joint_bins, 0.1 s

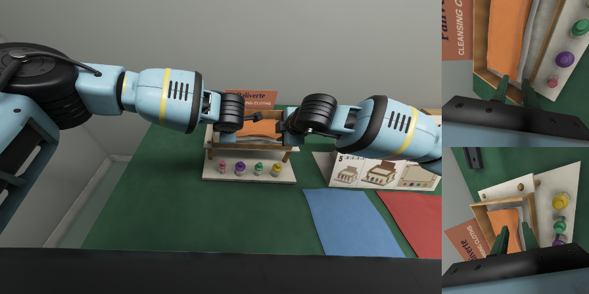R joints 101 47 -83 114 -128 80 -21, 564 -207 1003, 57 -1 -82, -82 1 -57, 28. L joints 124 9 -110 94 65 -70 3, 566 -13 1003, 58 -1 -82, -82 2 -58, 28. Torso joints 457. Base. Camera 161 2 1372, 67 1 -74, 2 -100 0

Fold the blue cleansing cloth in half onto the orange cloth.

129 129 129 130 130 130 128 66 129 129 129 130 129 127 128 66 128 128 128 128
